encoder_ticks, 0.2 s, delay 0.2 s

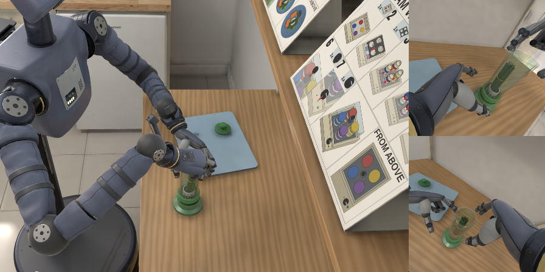R joints 58 45 -47 114 66 -73 31, 534 -115 200, -2 23 -97, 87 48 9, 74, tips 15 5 126, 23 95 127, 6 93 126, -10 40 65, -21 39 59. L joints 25 29 -48 118 16 -51 93, 510 -19 94, 15 -80 -58, -98 -18 0, 96, tips 15 10 124, 24 -102 126, 6 -104 125, -10 -40 66, -21 -39 60. Torso joints 726. Base. Camera 730 -928 1175, -14 70 -70, 96 27 7
2708,2559,1513,3341,2795,1221,2399,74,15,5,126,23,95,127,6,93,126,-10,40,65,-21,39,59,2332,2377,1507,3389,2232,1464,3103,96,15,10,124,24,-102,126,6,-104,125,-10,-40,66,-21,-39,60,726,0,0,2048

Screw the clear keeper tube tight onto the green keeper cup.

2808,2487,1458,3327,2806,1117,2317,86,15,-4,125,24,98,125,6,97,125,-10,40,66,-22,39,60,2300,2330,1477,3303,2161,1536,3109,96,15,10,123,24,-104,126,6,-104,125,-10,-40,66,-21,-39,59,727,0,0,2048
